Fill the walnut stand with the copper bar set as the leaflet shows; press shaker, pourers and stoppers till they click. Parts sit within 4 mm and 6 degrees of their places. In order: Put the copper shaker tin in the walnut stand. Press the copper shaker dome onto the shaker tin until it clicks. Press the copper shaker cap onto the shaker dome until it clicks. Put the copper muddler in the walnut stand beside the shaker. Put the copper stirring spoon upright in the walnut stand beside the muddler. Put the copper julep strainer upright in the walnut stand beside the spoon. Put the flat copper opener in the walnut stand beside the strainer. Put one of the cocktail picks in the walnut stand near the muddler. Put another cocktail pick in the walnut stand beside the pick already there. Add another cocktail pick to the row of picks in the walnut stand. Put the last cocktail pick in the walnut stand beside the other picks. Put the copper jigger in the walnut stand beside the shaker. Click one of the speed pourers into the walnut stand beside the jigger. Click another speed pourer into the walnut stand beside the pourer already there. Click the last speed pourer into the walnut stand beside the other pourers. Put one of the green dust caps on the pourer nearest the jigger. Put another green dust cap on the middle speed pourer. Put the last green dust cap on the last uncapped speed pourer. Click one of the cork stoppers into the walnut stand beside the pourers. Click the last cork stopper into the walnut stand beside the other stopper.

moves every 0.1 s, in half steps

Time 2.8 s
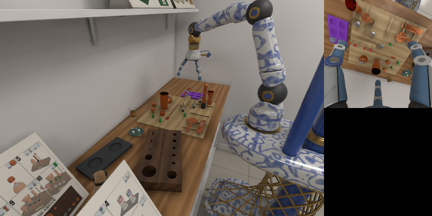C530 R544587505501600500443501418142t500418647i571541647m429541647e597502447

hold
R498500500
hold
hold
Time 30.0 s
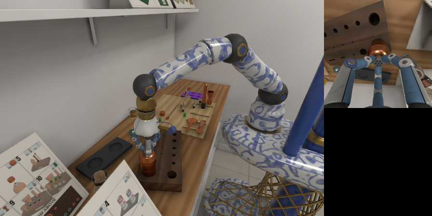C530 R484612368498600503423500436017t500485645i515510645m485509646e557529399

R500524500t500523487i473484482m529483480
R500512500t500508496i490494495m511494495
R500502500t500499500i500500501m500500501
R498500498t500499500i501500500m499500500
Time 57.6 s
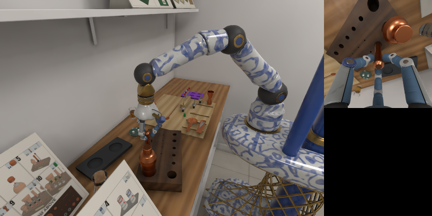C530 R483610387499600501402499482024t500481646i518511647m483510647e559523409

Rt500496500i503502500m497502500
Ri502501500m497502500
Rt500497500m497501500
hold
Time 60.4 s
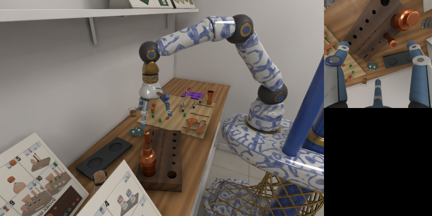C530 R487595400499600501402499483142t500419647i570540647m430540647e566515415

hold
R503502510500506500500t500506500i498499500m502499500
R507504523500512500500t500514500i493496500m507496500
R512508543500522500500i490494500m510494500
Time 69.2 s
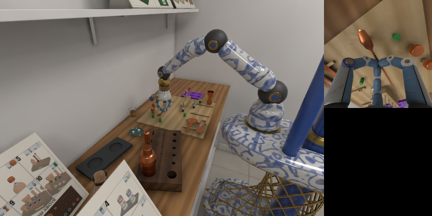C530 R501639482500600500490500599002t500492633i509505633m492503633e555529443

R475500477
R488500487
R495500497
hold
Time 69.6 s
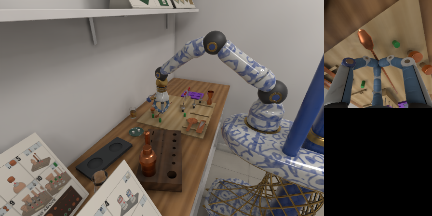C530 R498639479500600500490500599002t500492633i509505633m492503633e554530441

hold
hold
B501496500
B502487500
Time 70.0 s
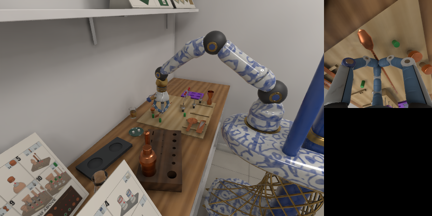C530 R498639479500600500490500599002t500492633i509505633m492503633e554530442

B504475500
B506464500
B507454500
B508446500
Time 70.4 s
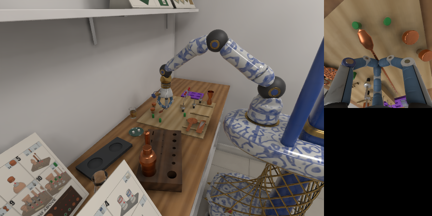C530 R505639494500600500490500599002t500492633i509505633m492503633e560530455

B509439500
B510435500
B511433500
B511434499
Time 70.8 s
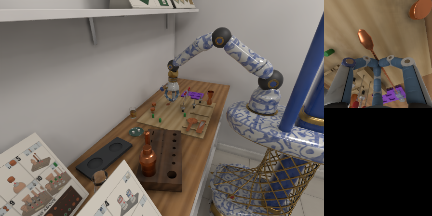C530 R518639519500600500490500599002t500492633i509505633m492503633e572530479

B510437499
B509442500
B508450500
B506460500
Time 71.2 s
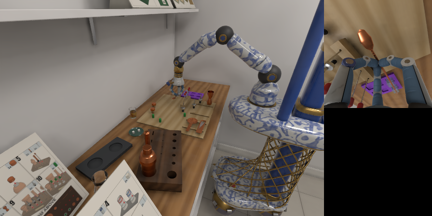C530 R528639540500600500490500599002t500492633i509505633m492503633e583530501

B504471500
B503482500
hold
hold
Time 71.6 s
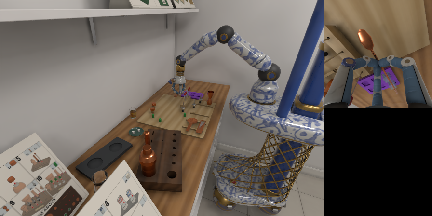C530 R530639546500600500490500599002t500492633i509505633m492503633e587530509

hold
hold
hold
hold
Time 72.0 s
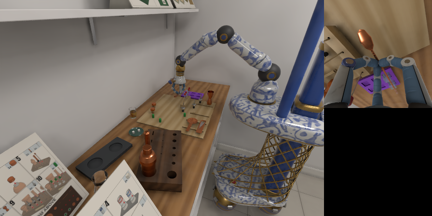C530 R530639546500600500490500599002t500492633i509505633m492503633e587530509

R499486494500496500500
R496470484500490500500
R489452461500474500500
R482442442500460500500
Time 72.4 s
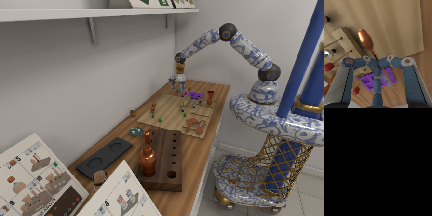C530 R529632540500600500477500597002t500492633i509505633m492503633e588527507

R479442432500448500500
R479450434500444498500
R479458438500442498500
R480464440500442500500
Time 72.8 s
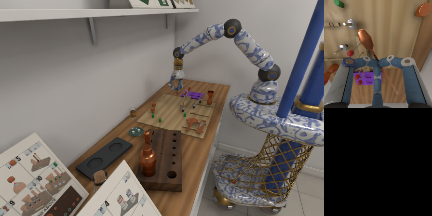C530 R524622527500600500440500580002t500492633i509505633m492503633e592522502

R482468444500442500500
R483468446500442500500
R483470450500442500500
R483474452500442500500
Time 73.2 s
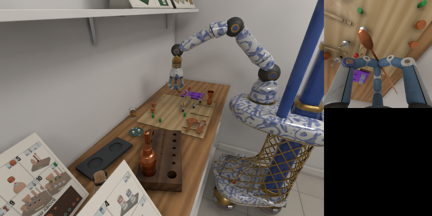C530 R521616516500600500412500548002t500492633i509505633m492503633e593520499

R485476452500440498500
R486476454500440498500
R486476455500442500500
R486478455500442500500
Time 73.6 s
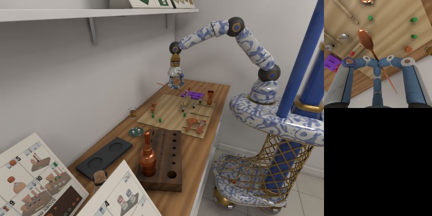C530 R518611506500600500400500506002t500492633i509505633m492503633e594520498

R486478455500442500500
R486480455500442500500
R486480457500442500500
R486482459500442498500
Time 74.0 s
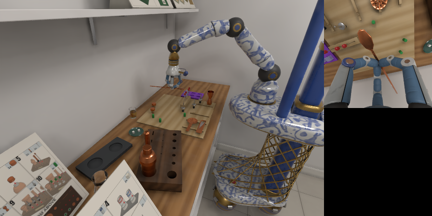C530 R515607497500600501407501464002t500492633i509505633m492503633e593520496

R486482459499442496500
R486482459501444494500
R486482459501444492500
R486484459503444490500
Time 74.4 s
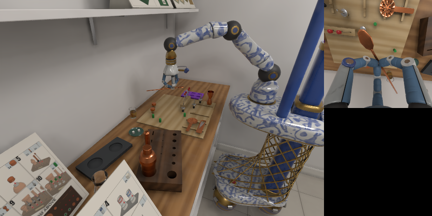C530 R512603489504600502426504433002t500492633i509505633m492503633e589524494

R486484459504442487500
R488484459506442487500
R486484459507444489500
R486486459509444489500
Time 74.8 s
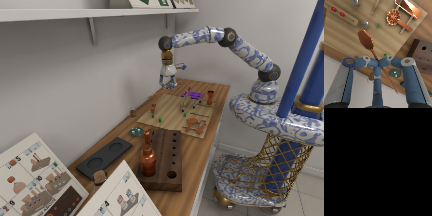C530 R509599480511599510466513407002t500492633i509505633m492503633e583532489

R488486459513444488500
R488486459515444490500
R488486457515446490500
R488488457517446492500
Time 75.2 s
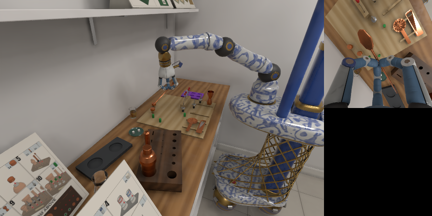C530 R506596472513596524506524403002t500492633i509505633m492503633e578541479

R488488457519444493500
R490486459519444493500
R490486459520446495500
R488488457522446499500
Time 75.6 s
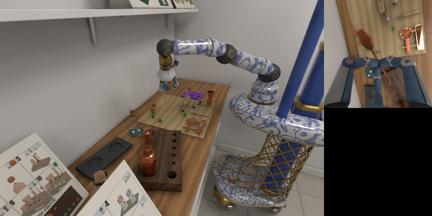C530 R504594463503591541544535418002t500492633i509505633m492503633e577548467

R488488457522446501500
R490486457523446503500
R490488457523446505500
R490486457521446509500
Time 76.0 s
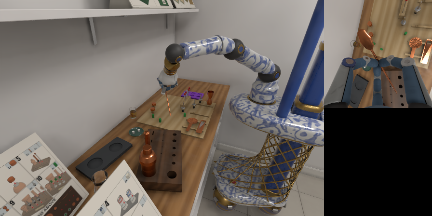C530 R501591455483583552571547448002t500492633i509505633m492503633e583541461

R490488455522446511500
R490488457522446513500
R490488455520448515500
R490486455519446518500
